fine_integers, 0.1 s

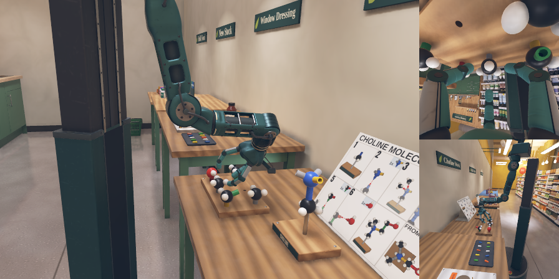R 248 206 95, -66 7 -75, -44 -84 31, 66, tips 0 -41 153, 36 21 152, -36 21 152. Base. Camera 365 -790 489, -18 95 -26, 98 19 2
24828,20577,9508,26980,-8221,-10401,6645,0,-4143,15251,3617,2088,15215,-3584,2069,15214,0,0,0

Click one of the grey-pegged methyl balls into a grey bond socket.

24407,20726,8901,26989,-8240,-10395,6046,0,-3643,15251,3217,1888,15215,-3184,1869,15215,-1,0,-2
